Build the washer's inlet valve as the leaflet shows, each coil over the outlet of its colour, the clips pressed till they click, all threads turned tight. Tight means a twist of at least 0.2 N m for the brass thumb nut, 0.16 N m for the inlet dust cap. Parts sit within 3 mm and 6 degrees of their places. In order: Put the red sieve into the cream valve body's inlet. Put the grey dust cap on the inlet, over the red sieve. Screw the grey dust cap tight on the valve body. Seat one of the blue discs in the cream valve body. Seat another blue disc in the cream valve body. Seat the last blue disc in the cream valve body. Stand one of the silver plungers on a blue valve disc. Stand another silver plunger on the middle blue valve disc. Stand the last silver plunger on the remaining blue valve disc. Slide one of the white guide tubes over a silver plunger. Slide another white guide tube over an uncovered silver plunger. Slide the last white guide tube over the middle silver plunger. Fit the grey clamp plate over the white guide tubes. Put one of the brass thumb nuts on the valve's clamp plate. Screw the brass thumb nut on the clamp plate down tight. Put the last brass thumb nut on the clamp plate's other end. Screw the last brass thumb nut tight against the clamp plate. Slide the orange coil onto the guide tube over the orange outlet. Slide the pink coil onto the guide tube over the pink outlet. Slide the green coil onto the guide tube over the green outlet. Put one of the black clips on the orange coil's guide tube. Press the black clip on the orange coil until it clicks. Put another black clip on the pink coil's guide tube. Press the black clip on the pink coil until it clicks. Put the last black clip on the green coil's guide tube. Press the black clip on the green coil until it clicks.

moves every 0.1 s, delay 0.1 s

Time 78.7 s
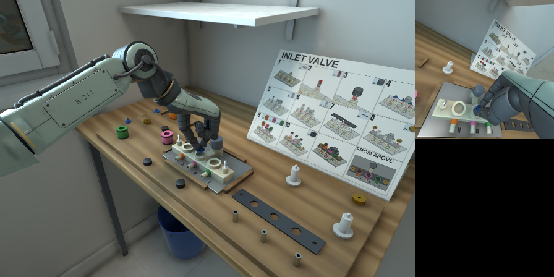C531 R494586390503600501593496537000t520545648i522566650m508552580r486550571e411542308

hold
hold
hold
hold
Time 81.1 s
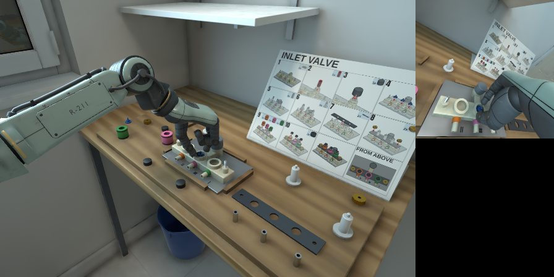C531 R494590390508600505592491537008t520536649i521574650m508554587r487548578e409543306

R499494501m500500502r500500501
R497489503
R493484508m500499502
R484484518500500501500
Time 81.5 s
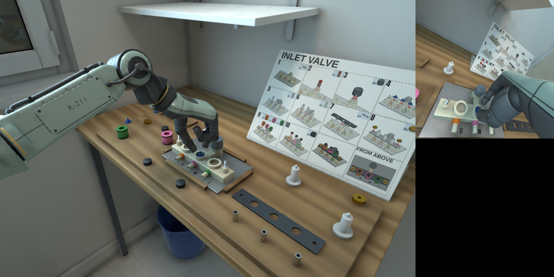C531 R492585392508600505592491537005t520539649i521574650m508553589r487548579e409543306

R475488528t500499500i500501500
R470493533499500501500
R469497535
R469500535499500502500
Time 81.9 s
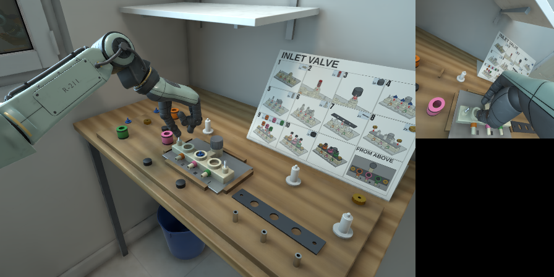C531 R479582405507600504593492537006t520538649i521574650m508552590r487548579e411542312

R468501535
R468502535500499502500
R468502535500499502500
R468502535
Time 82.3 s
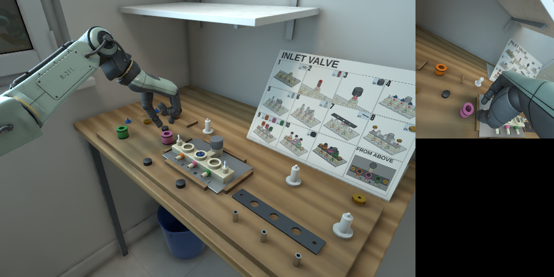C531 R462583422505600503593494537006t520538649i521574650m508552590r487548579e412541321

R468501535500500502500
R469501534
R469502534499500502500
R468502535
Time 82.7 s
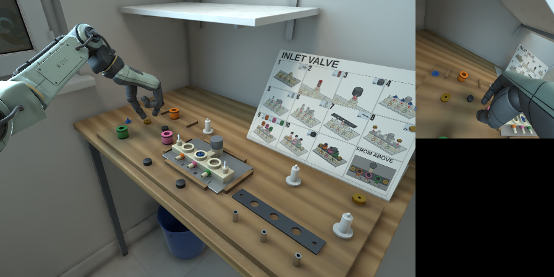C531 R447584437503600501593497537006t520538649i521574650m508552590r487548579e410538334

R468501535
R468503534500499502500
R469506534
R473510531500500502500
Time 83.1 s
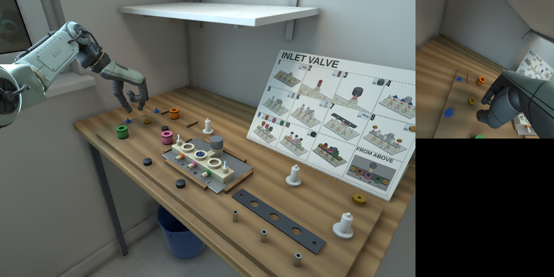C531 R432586452501600500593498538006t520538649i521574650m508552590r487548579e406532348

R477513525
R485514516
R492513508
R497508503500499501500
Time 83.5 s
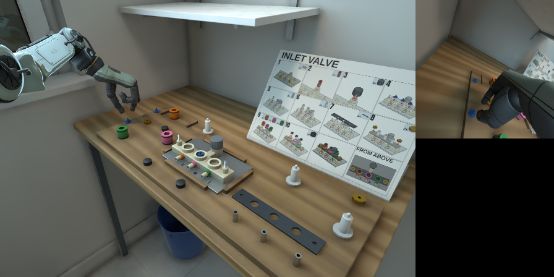C531 R426591457501600500593499537006t520538649i521574650m508552590r487548579e404528356

R500504501
hold
hold
hold
hold
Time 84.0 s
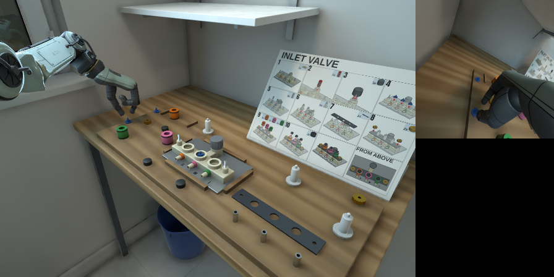C531 R426593458500600500592500538006t520538649i521574650m508552590r487548579e404528357

hold
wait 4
R499508500
R498516500
R499514500
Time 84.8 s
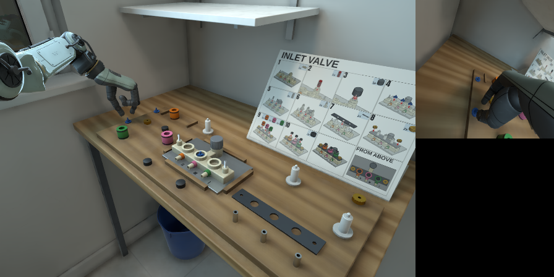C531 R426596458500600500592500538006t520538649i521574650m508552590r487548579e404527357

R500509501t500502500i500498500
R500504500t499505500i500495500
hold
Rt500505500i501495500
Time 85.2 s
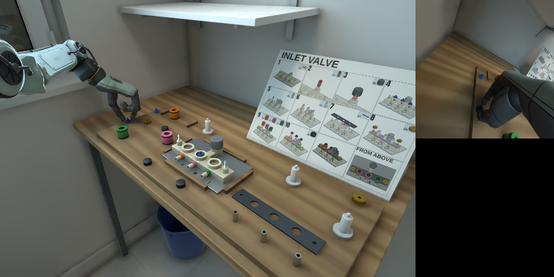C531 R426598458500600500593500538001t519541649i521571650m508552590r487548579e404527357

Rt500505500i500495500
Rt500505500i500495500
Rt500505500i501494500
Rt501503499i501497499
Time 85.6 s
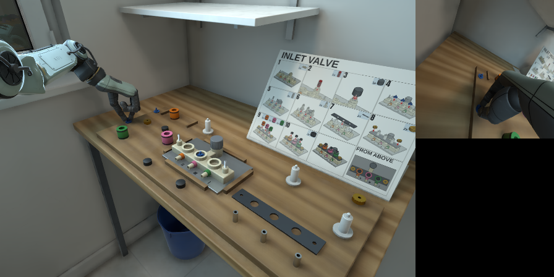C531 R426598458500600500592500538000t519546649i522567651m508552590r487548579e404527357

R500501500t501505498i501494498m500500497r500500497
R500501500m500499496r500500496
R500497500t501508498i501493498m500500496
R500493499m500500496r500500497
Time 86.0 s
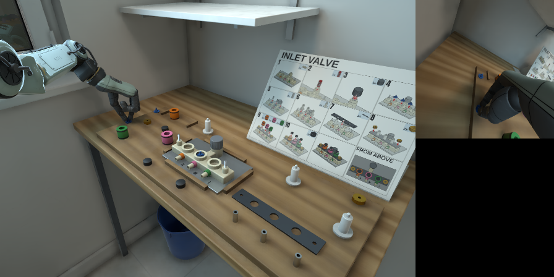C531 R426598458500600500592500538000t519546649i522566651m508552586r487548576e404527357

R501486498m500500496r500500497
R505480495
R513476487t501506498m500501497r500501498
R521475478500500499500
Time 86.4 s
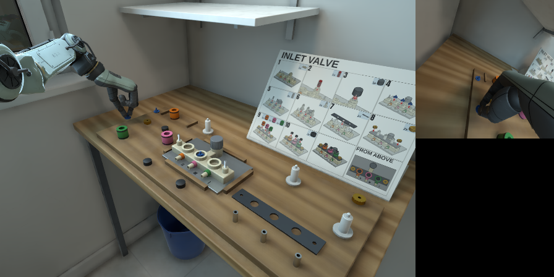C531 R428590455500600500592500538000t519547649i522566651m508552582r487549573e405530353

R527480471
R531486467
R533490465500501500500
R534493464500501499500
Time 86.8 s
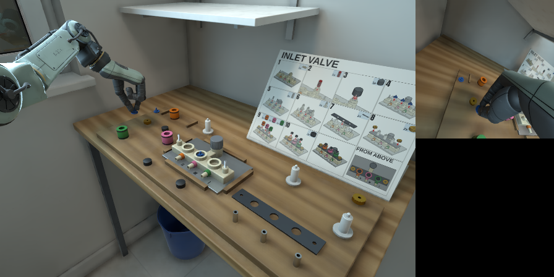C531 R442582441500600501593499538000t519546649i522566651m508553580r487549572e409536340

R534495464
R534494464500500499500
R534494464
R533494464
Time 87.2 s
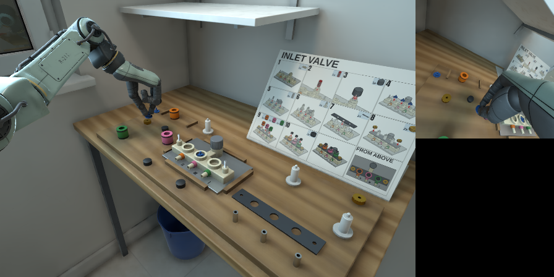C531 R456580428501600502593498538000t519546649i522566651m508553580r487549572e412540327

R533494464500500499500
R533495465
R533498465
R532501465
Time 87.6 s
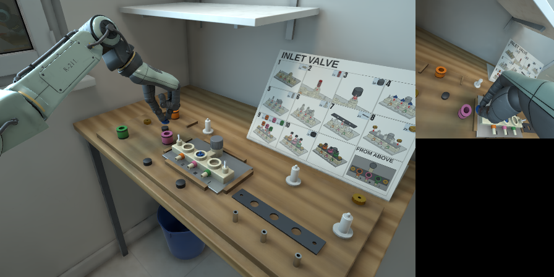C531 R472578413502600502592498538000t519546649i522566651m508553580r487549572e413541317

R528508470500500498500
R523515476
R513518485
R506516494
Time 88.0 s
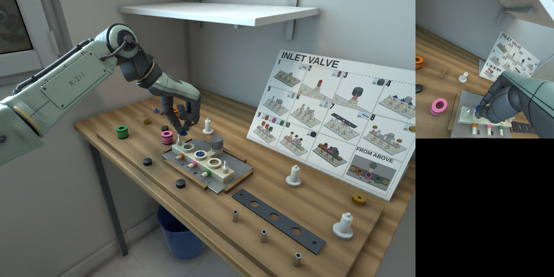C531 R484583400503600502592497538000t519546649i522566651m508553580r487549572e412542311

R501511498
R500505499
R500502500
hold
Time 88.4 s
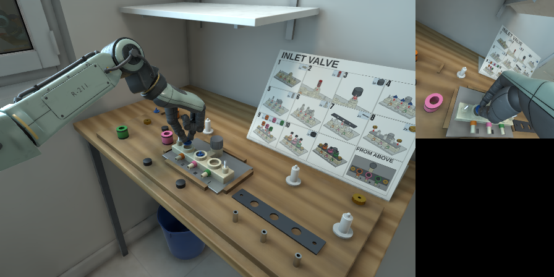C531 R485586400503600502592496538000t519546649i522566651m508553580r487549572e411542311

hold
hold
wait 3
R499502499501501497500
R498505499502500495500
